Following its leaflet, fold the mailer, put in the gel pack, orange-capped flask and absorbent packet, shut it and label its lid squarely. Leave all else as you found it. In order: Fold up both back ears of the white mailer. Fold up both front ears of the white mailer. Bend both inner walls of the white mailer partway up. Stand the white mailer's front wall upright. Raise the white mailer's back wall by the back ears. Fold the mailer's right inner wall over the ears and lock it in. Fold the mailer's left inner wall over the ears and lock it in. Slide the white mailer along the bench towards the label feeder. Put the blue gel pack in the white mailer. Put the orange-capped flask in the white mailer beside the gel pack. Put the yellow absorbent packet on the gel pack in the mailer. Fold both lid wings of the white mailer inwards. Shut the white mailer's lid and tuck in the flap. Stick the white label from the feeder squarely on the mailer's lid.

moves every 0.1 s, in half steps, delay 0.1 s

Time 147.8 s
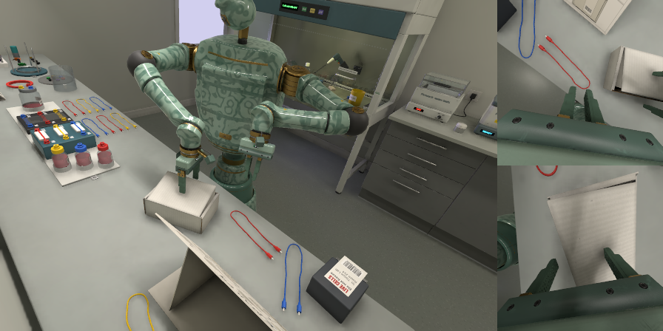C533 R469652440500600498470498405086e419563483 L520631432490594467405500531017e598576449

R500518504
R500518504
R499514503
R499510503
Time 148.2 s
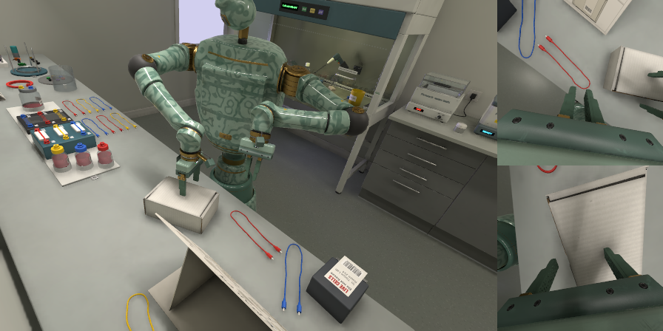C533 R469655441500600499469499405086e420566482 L520631432490594467405500531017e598576449

hold
hold
hold
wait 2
R458474506e467476512 L545502473483516485503
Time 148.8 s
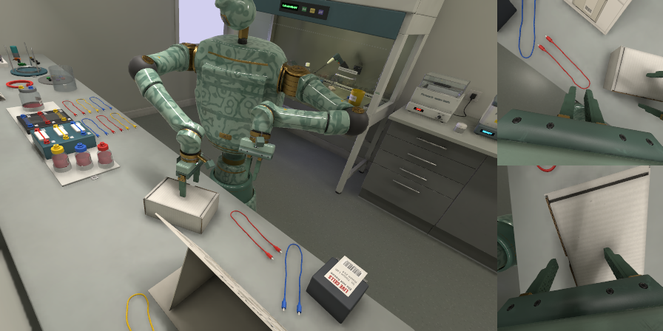C533 R469656441500600499469499405086e420566482 L520631432490594467405500531017e598576449

R417446508e433452529 L589506447465534472505
R404430510 L606506439458542468500
R402428511500500500503 L605506437455542467500
R402430511 L605506437455542467500
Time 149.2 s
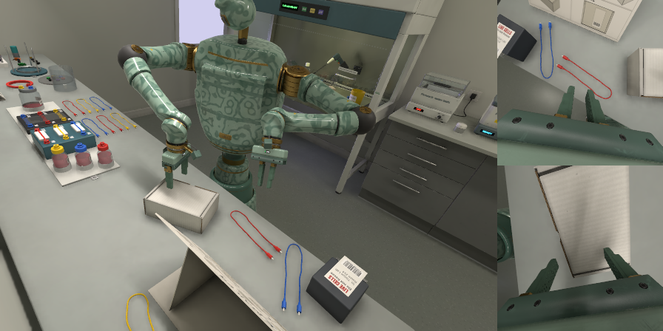C533 R455647442500600499469499405086e409558488 L535632423496586450415523547022e609576457

R406436509 L602504436457542466504
R416452507 L603504438457542466500
R431472504 L603504438455542467500
R461488502 L600502438455542467500
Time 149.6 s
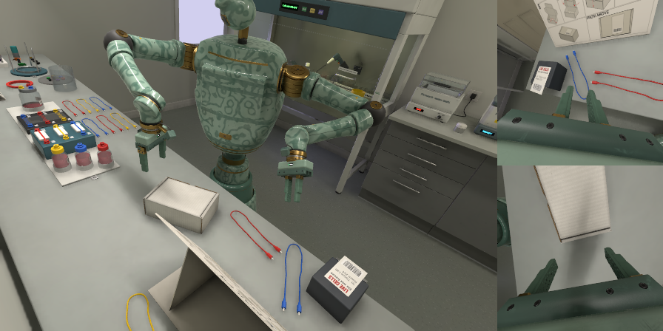C533 R435634444500600499469499405089e395552498 L557634409495567426441558556026e624575474

R488496500 L596502442455540467504
L589502450459538469500
L577502457465534472500
L571502459468532476500
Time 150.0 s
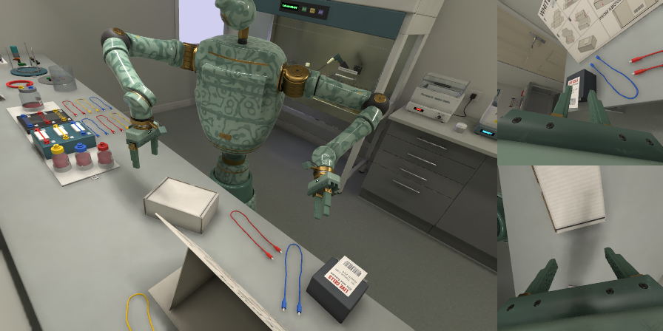C533 R431633444500600499469499405089e392551500 L577634396484542411474586545030e630571486

L568504461469530477500
L564502463470530476500
L560502468471530478503
L555502471473526480500
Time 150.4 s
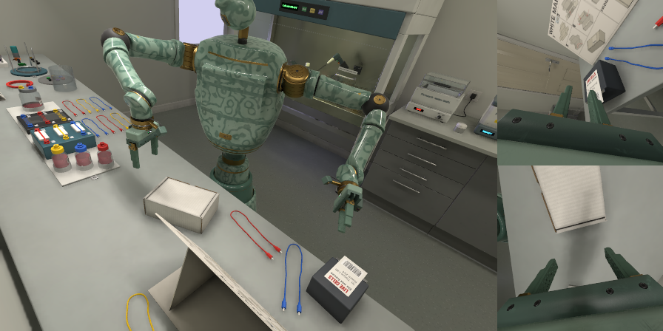C533 R431633444500600499469499405089e392551500 L593635387469524408499597526030e630572486

L537504481481520486500
L513500491493510493500
L502498499
hold
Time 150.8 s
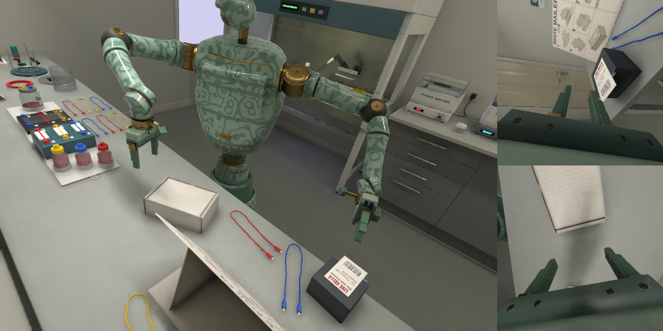C533 R431633444500600499469500405089e392551500 L601636382458516411512599512033e628576482

hold
hold
hold
L504542500
L506582494500500500495e467546452
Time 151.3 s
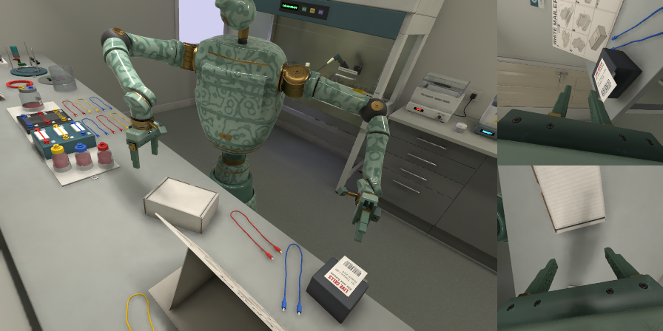C533 R431633444500600499469500405089e392551500 L601636382458516411513599512033e628576482

L499586477
L488566460500498500493
R498498501 L484542460500498500500
L484518465500498500489
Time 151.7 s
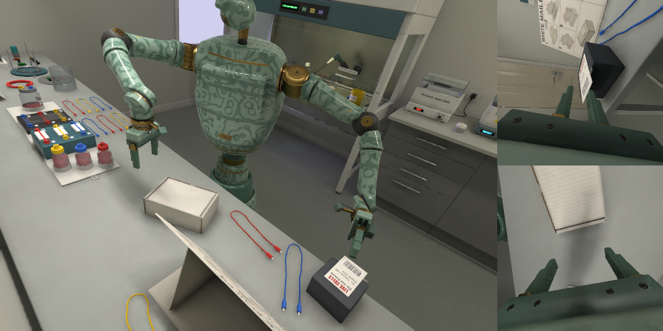C533 R431633443500600500469500405089e392551500 L601653377458516411512599512026e619587471

L491506479
L497498492500500500485
L500494500
L501494502
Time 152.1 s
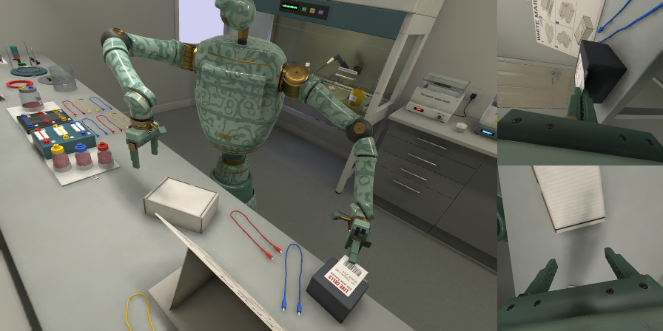C533 R430633444500600499469499405089e392551500 L599655372458515410512599511000e615591468

L501492502
L501490502
hold
L501496502
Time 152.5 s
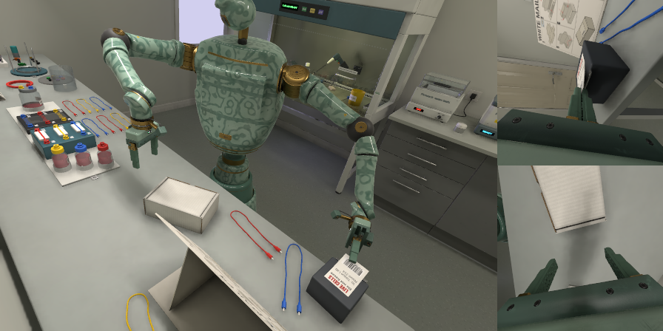C533 R430633444500600500469500405089e392551500 L599653372458516410512599512000e616590468

L502484503
L503470505
L503460508
L502454511
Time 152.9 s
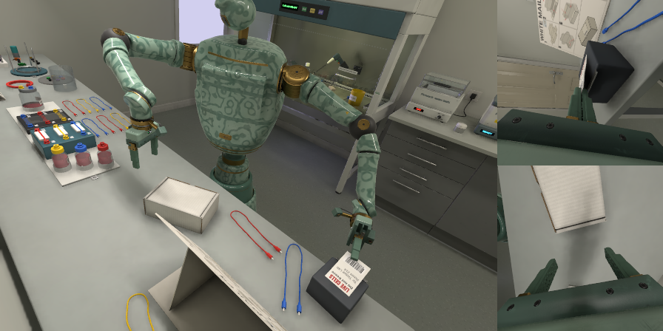C533 R430633444500600500469500405089e392551500 L599650372459516410512599512000e618587469

L504450509
L505450511
L503468508
L500488504
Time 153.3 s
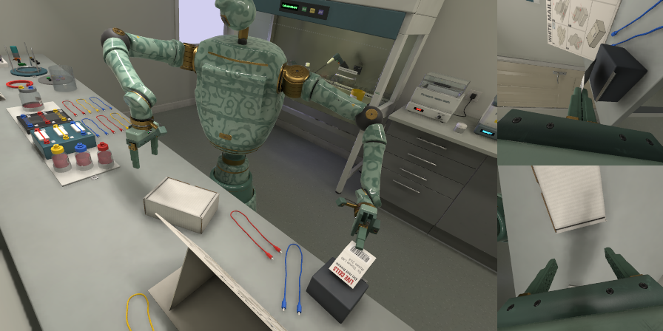C533 R430633444500600500469500405089e392551500 L600640375459516410512599512000e623580475

hold
hold
hold
R507492462500498500508 L452498517500494500500
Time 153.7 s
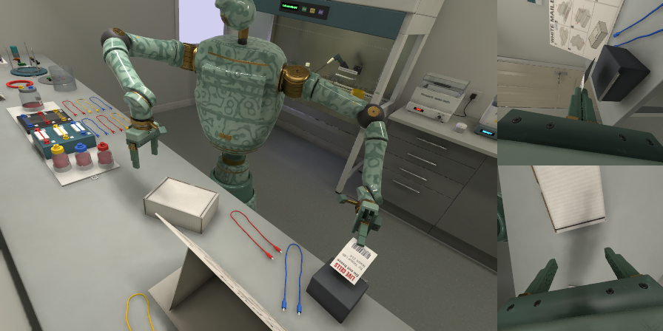C533 R430633444500600500469500405089e392551500 L600639375458516410512599512000e624579476

R519484426500498500517e553504456 L403500534500488500500
R543488434 L387502542500488500500
R565490458500498500504 L389500546501488497500
R568494480 L389498550501488497500e488504482
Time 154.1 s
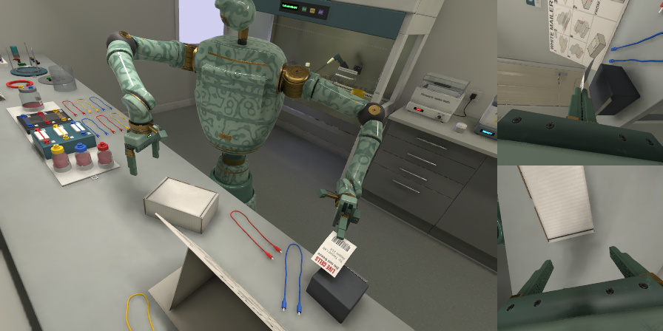C533 R435631433500600500470500405106e401553493 L583639381464516408511599513000e625578477

R554498491 L389500553500488500500
R527500497 L391500552500488500500
R507500500 L392502553502488499500
L390500555502488499500
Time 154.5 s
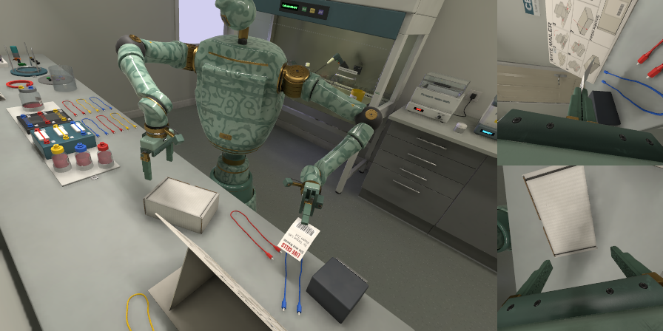C533 R446630430500600500470500404110e409553488 L559639392473516405511598514000e621582472

L391500556500488500500
L391500556500488500500e427564454
L392500553500488500500e413570458
R501500502 L390498555499488498500e405582471
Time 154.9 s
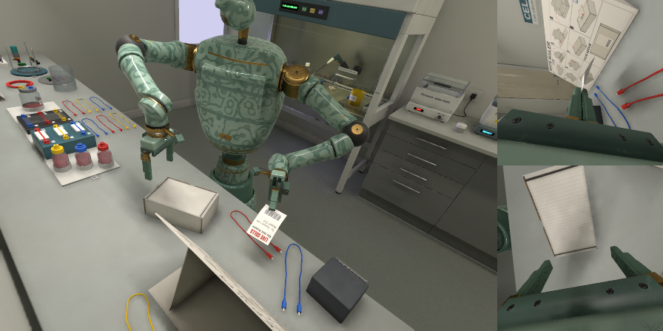C533 R447630430500600500470500404110e409553488 L535639405481518403510598516000e608594463

L391500556499488498500e398590485
L393498555500488500500e390590500
L393498555500488500500e383586514
L391498556500488500500e375580528
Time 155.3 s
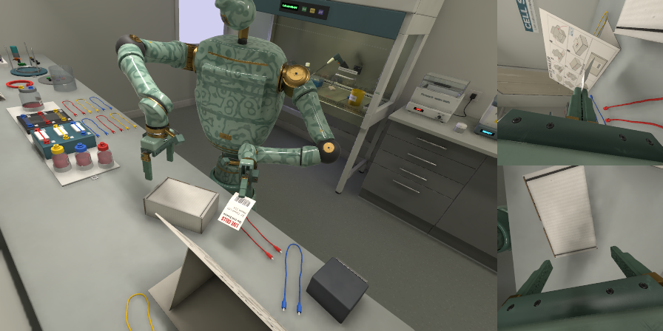C533 R447630430500600500470500404110e409553488 L511639416490518402509598517000e586613459

L391498556500488500500e370570539
L390500555500488500500e370554546
L388500551500490500500e368538550
L386500545500490500500e368520550
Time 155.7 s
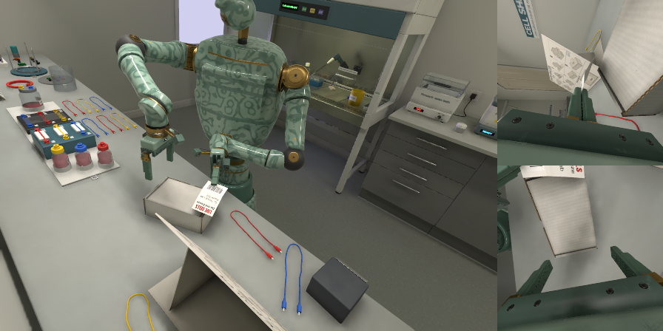C533 R447630430500600500470500404110e409553488 L487639428500519402508598519000e558628467

L388502537500490500500
L404502529500492500500
L426500522500494500500
L460500512
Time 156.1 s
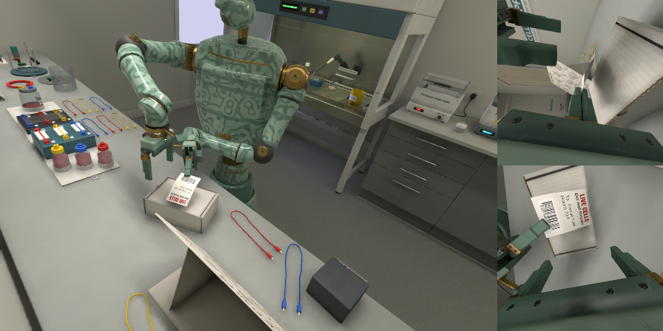C533 R446630430500600500470500404110e409553488 L464640437509519402507598520000e531630478

hold
hold
hold
hold
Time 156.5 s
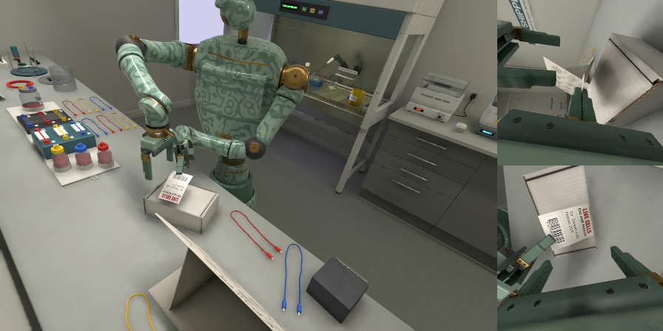C533 R447630430500600500470500404110e409553488 L459640438510519402507598520000e525629481

hold
L507528515500502500500
R503504498500500500460 L512554526500504500500
R520530487500500500460 L509552521
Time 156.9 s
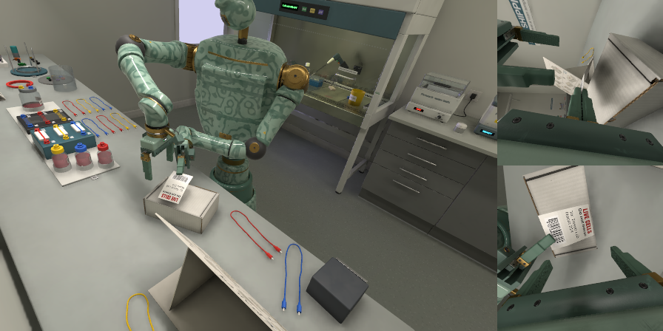C533 R447630430500600500470500404110e409553488 L459643439509519402507598520000e526630482

R536558474500500500460 L504536509e500502504
R544574469500500500460 L502520503
R543576470498500501460
R532570479498500501469
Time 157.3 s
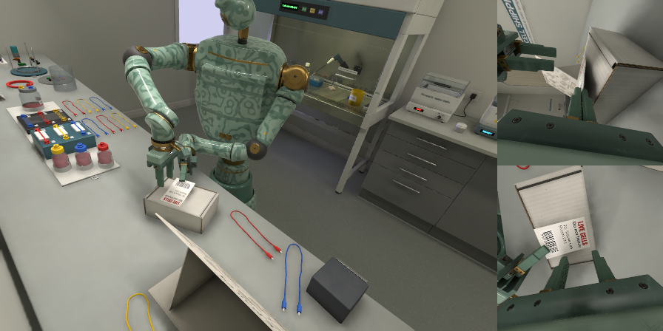C533 R453641425501600501470501404031e417562484 L461651442508519402507598520000e527631484

R518566488
R507552496
R502536499
R500518500
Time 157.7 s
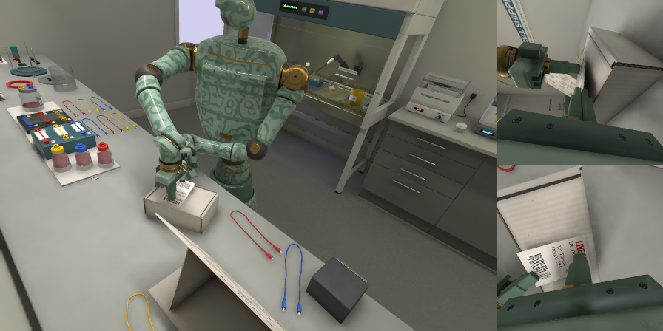C533 R458655422500600501470501404000e425573481 L461651442508519402507598520000e527631484

Re506500498
hold
L499498503500500500510
L499498503500500500508
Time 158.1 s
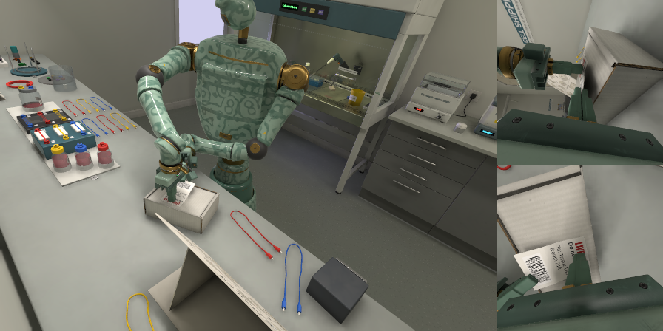C533 R458656422500600500471500404000e426573481 L461651442508520402507598520000e527631483

hold
hold
L501498502500500500505
L499494510
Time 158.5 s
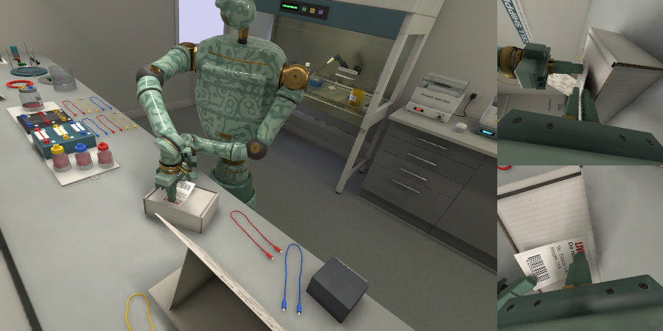C533 R458656422500600500471500404000e426573481 L461651442508519402507598520006e527631484

L498488523
L497484540
L502482547501498502517
L534476523511488510500
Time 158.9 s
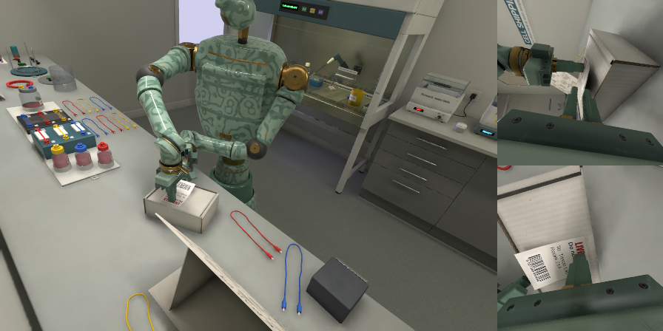C533 R458656422500600500471500404000e426573481 L460649448508520402507598520011e527633487

R501508502 L569468493522478519516
R502496503 L587464477527474523500
R505484511 L587466477527472523511e534526542
R509474532 L575468483522476519500e520520549
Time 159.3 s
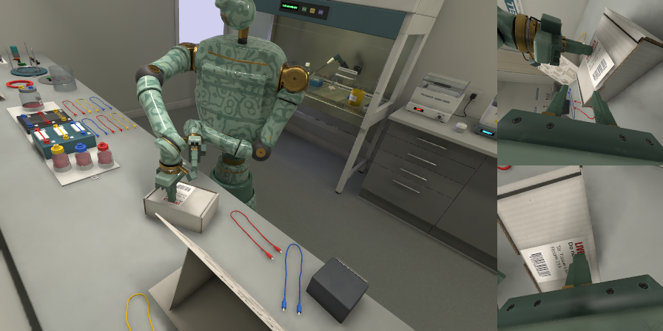C533 R458656422500600500471500404000e425572481 L472642449516535408492594534044e534638493

R515474552500500500528 L557476489516482514500e508512538
R518486560 L532486494508488509500
R518500557
R511514536
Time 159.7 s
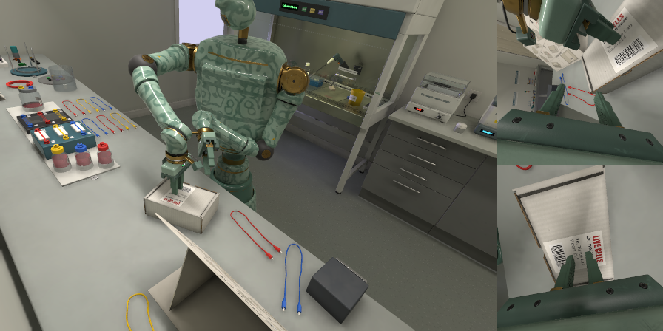C533 R461652432500600499471499404028e419565483 L485637446523549416476587544055e537641500

R504522514 L500500500499500498500
R502524503
R500522500
R498514501
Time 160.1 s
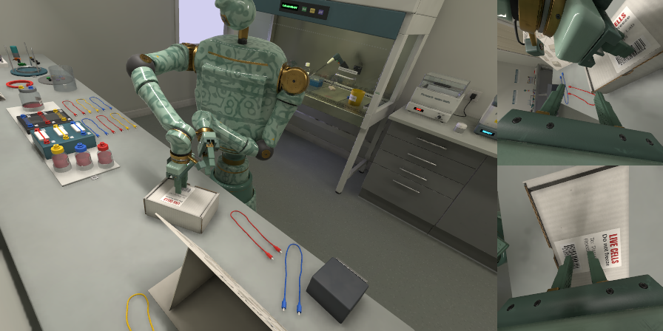C533 R462656436500600500470500404028e418566483 L485637445524549416476587543055e537641500

R498502501500500500507
R496468500
R488430500500502500540
R472412504500500500540e472438516
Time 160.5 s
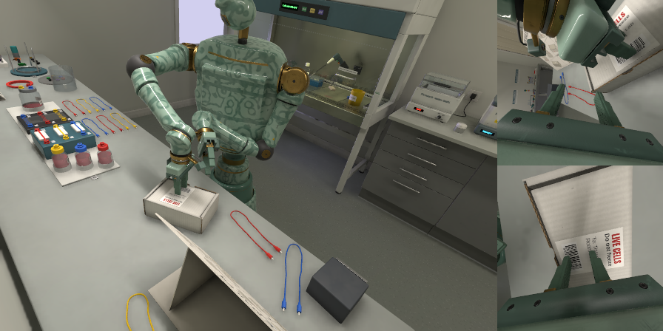C533 R462654436500600500470500404035e417565483 L485638445524549416476587543055e537641500

R458416506502500499540e468440521
R460434504502500499535e468460521
R466450503e473470520
R482472502e488482510
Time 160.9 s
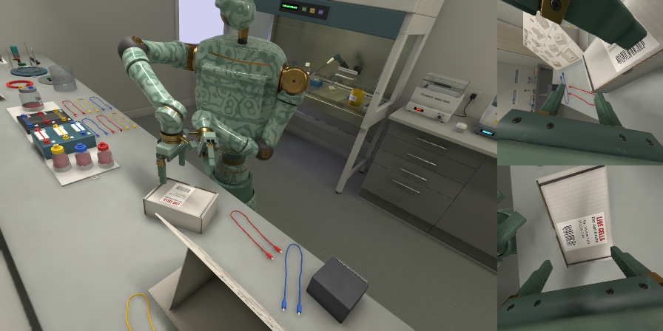C533 R454637437500600500470500405110e410553488 L485637445524548416476587543055e537641500

Re497498502
R500500500
hold
hold
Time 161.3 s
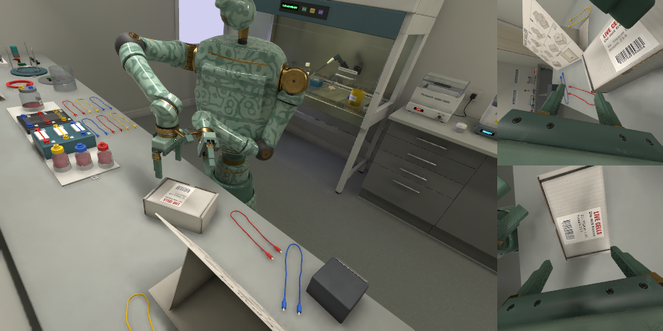C533 R452633437500600500470500405110e408551489 L485637445524549416476587543055e537641500

L501498502
hold
hold
hold
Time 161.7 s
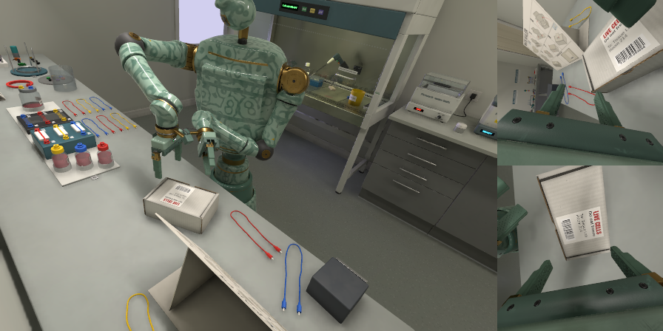C533 R452633437500600500470500405110e408551489 L485637445524549416476587543055e537641500

hold
R501498502
hold
hold
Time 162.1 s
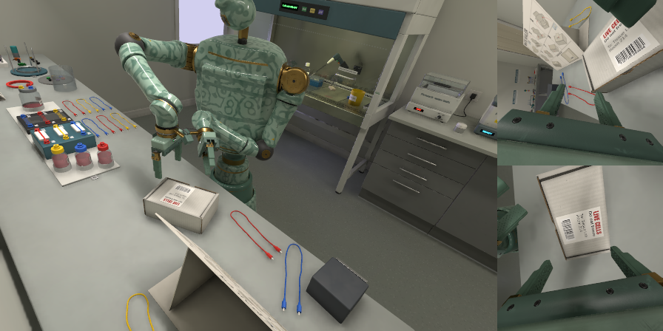C533 R452633437500600500470500405110e408551489 L485637445524549416476587543055e537641500

done
